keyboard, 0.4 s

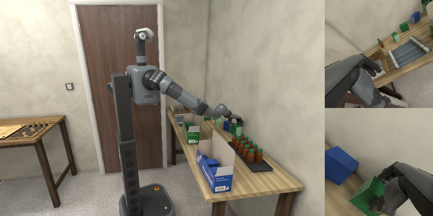R 573 588 1225, 24 97 -6, 93 -22 28, 41, tips 17 14 123, 26 72 124, 6 72 124, -15 73 121. L -85 388 1700, -1 100 0, -96 -1 -27, 66, tips 17 -5 124, 27 -87 125, 6 -88 124, -16 -89 121. Base. Camera 1535, -1 32 95, 100 3 0

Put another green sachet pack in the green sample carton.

R> a41 r76 w22 q16 j1 x15
